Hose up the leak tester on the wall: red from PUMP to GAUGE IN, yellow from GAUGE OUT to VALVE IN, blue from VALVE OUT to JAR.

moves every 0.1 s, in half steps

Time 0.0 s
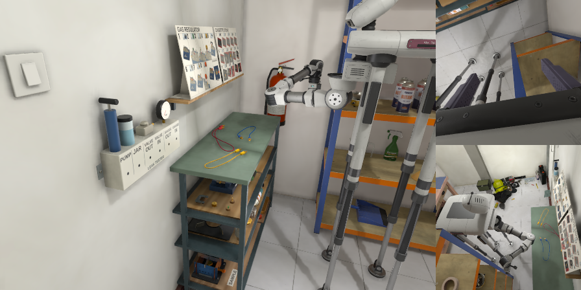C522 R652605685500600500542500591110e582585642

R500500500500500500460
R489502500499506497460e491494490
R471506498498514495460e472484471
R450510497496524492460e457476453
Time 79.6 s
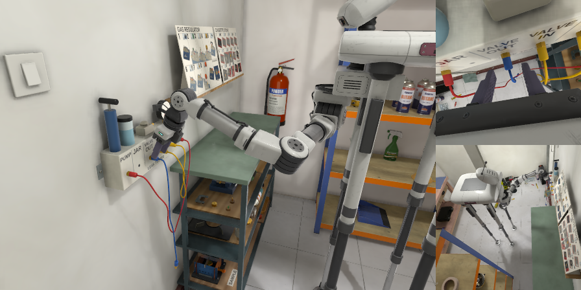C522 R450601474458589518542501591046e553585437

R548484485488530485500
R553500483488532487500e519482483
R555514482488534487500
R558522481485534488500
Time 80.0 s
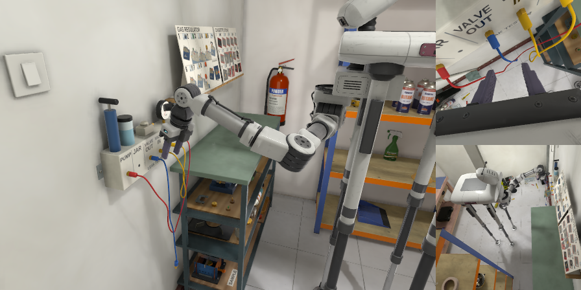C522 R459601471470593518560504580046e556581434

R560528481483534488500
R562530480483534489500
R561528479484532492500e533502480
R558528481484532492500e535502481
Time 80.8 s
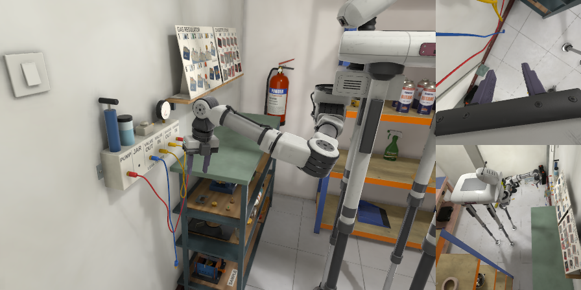C522 R483613463486599504591511540046e570581426

R536540488482534498500e533490484
R531542492481534500500e527502489
R524546494482532502500e524512492
R519546494482532502500e524512492
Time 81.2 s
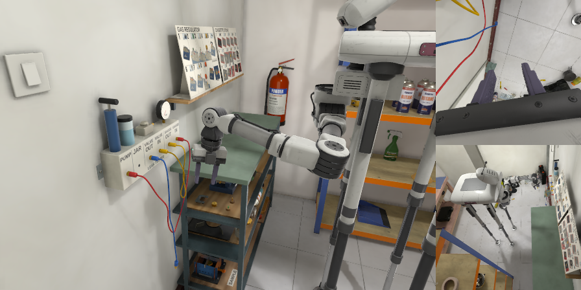C522 R490624461485599492598516512046e577581423

R515552495482534504500e522512493
R508552496483534507500
R502554501483532507500
R499558502483532507500
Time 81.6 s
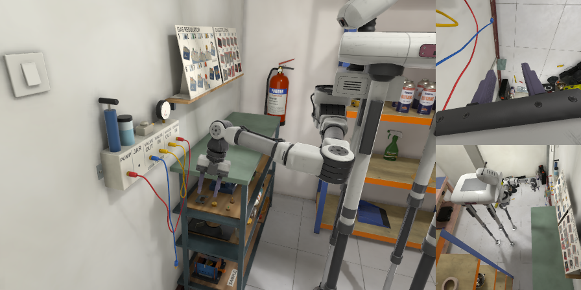C522 R491635461478596484597520485046e581584422

R494562504484534509500e516540502
R490564505485534512500
R485564507485534512500
R485566507485532512500
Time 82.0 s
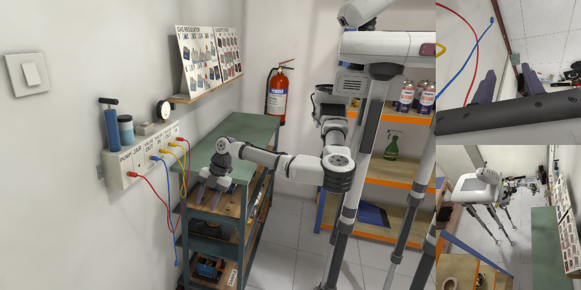C522 R489647461467593481590524462046e584592422

R485566507487532512500
R485564507488532515500
R485564507490534516500
R485564507490534516500
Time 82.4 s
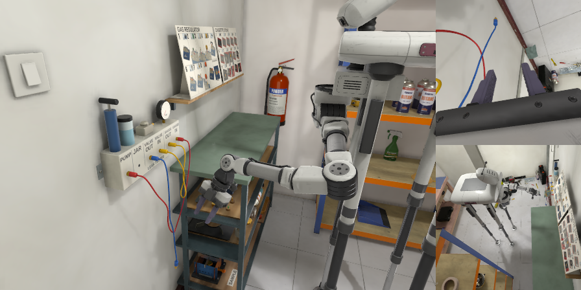C522 R486661463454587482575528440046e587598423

R485564505491532518500
R485566507491532518500
R485566507494534517500
R484564509496534518500
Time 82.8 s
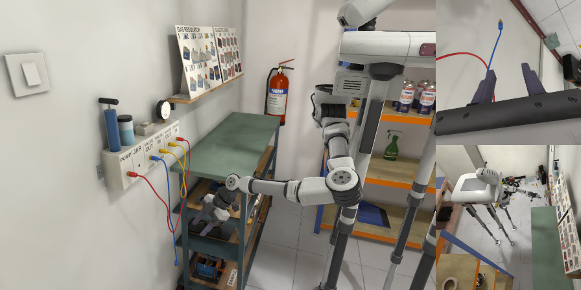C522 R482677465438578492551532420046e592604424

R485564507495534519500
R485564507498532518500
R485564507500532519500
R484566509501534520500
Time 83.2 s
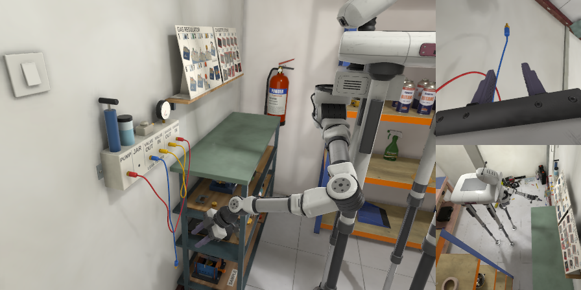C522 R479690467428569507526536410046e595610426

R486566510501534520500
R486564510501534520500
R484564509504532518500
R485562507504532518500
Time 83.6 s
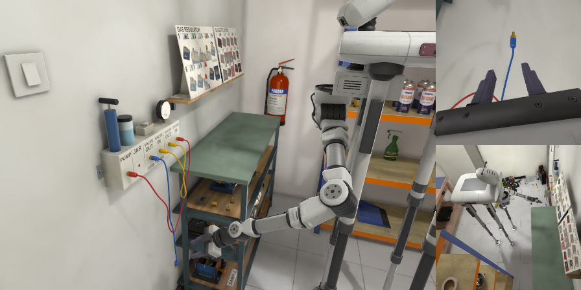C522 R476704469423558527498540408046e593617430

R486562510507534517500
R486562510507534517500
R488554509507528515500
R492542505507520511500
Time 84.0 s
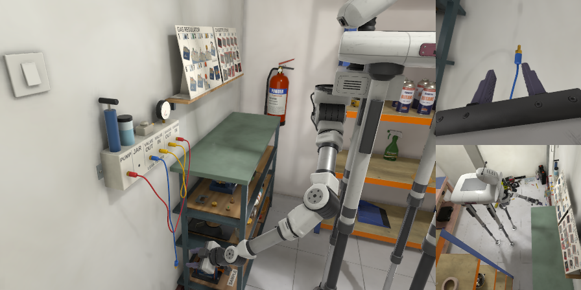C522 R473717470425547546473542413046e584626438

R495524502504512506500
R497510501501506503500
hold
hold
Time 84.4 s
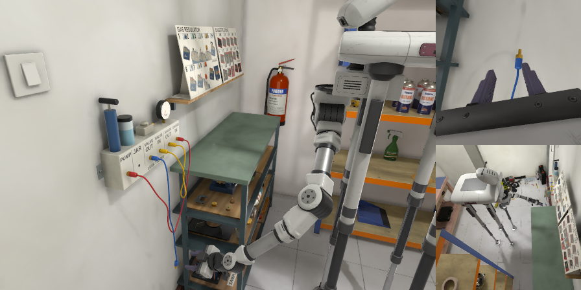C522 R473719471426545550469543415046e580628441

R489508500492500504500
R478518501487498508500
R467528503481498512500
R461530503476498515500
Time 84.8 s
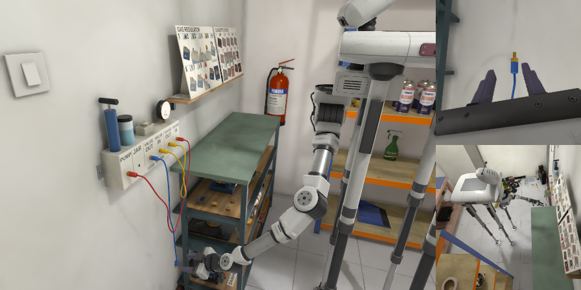C522 R468722471423545546467534412046e579632446

R457524506473498516500
R457516508476498515500
R463508508484498509500
R469500508492498504500
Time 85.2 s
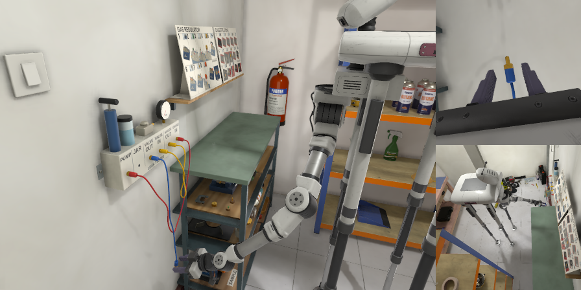C522 R459726473419544537466515407046e574639455

R482498504
hold
hold
R499498502
hold
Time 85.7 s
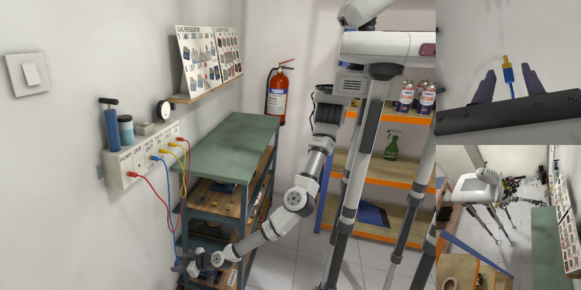C522 R457726473418544537466514407046e572639456

R500500500499500502460
R501500498499500502460
R500500500500500500460
hold
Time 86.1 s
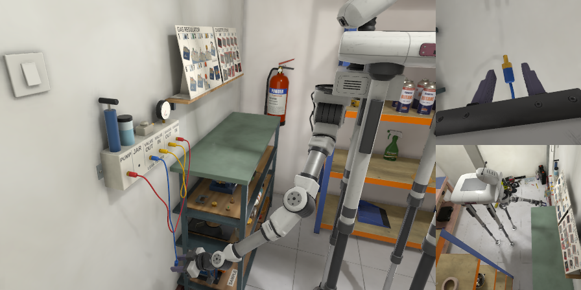C522 R457726473418544537466514407039e573639456

R500500500500500500461
R500500500
hold
hold
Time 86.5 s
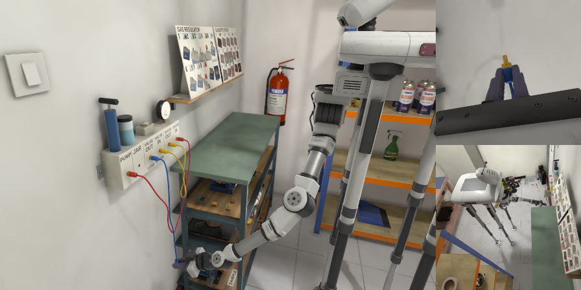C522 R457726473418544536466514407015e573639456

R504500499
R522502493499494497500
R540504485498488493500
R543496481498480489500
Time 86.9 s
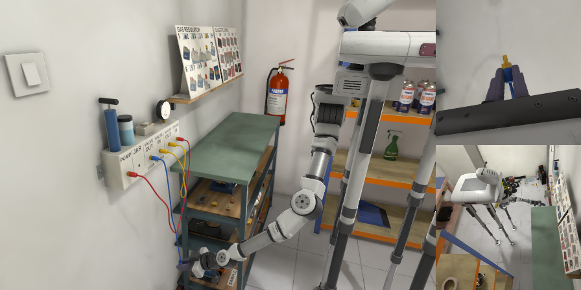C522 R463726471417547531472514405015e579639453

R537484481495472483500
R530468483496468482500
R523456485496468482500
R516448485499468480500e527480472
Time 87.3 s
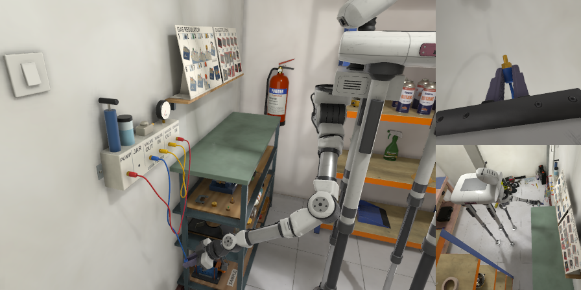C522 R468720468419557513494513401015e590637445

R512444485499466480500e517482476
R512444485499466478500e509482480
R512442483501468479500
R514442484503468480500
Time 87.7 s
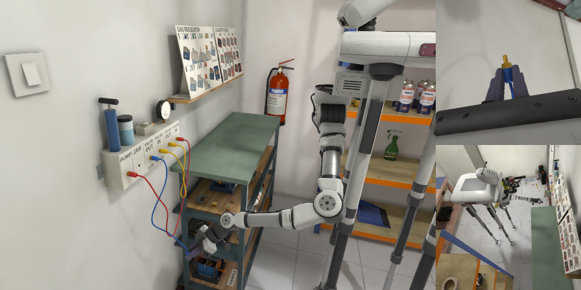C522 R471706464429570493522512403015e593633441

R514444486502466482500
R513444488504466482500
R512442485507466481500
R512442485507468481500e478488496
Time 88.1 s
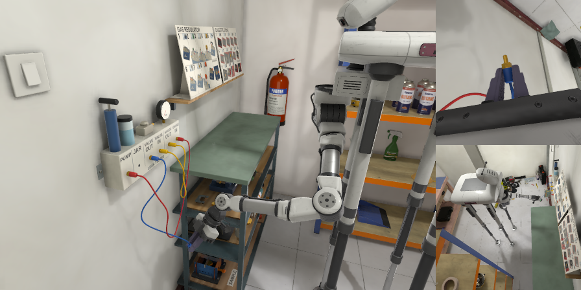C522 R474694461443579480547511412015e590629439

R512444485509468482500
R512444485508466484500
R511442487510466484500
R513442488512466485500
